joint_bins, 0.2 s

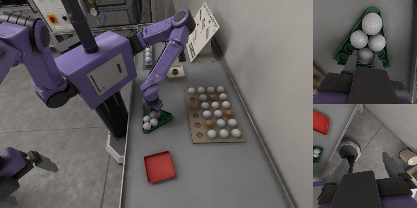R joints 166 -15 -45 96 52 -101 -14, 407 -421 1224, 0 0 -100, 0 -100 0, 94. L joints 121 26 56 125 -56 -70 30, 353 59 925, 0 0 -100, -97 -23 0, 41. Torso joints 753. Base. Camera 704 -244 1623, -44 41 -80, 74 67 -7

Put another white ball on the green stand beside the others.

127 128 128 128 128 129 128 255 126 127 127 127 126 129 128 84 129 128 128 128
